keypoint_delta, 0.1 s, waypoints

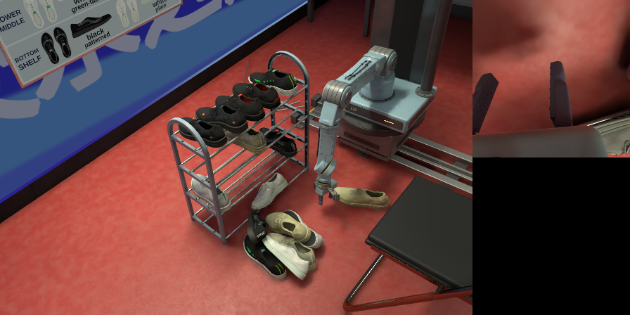R 230 1518 1327, -9 98 -18, -74 -19 -65, 61. Base. Camera 1593, -7 67 74, 99 10 0

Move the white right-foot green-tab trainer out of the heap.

R499507521418490428425428463 B500500500
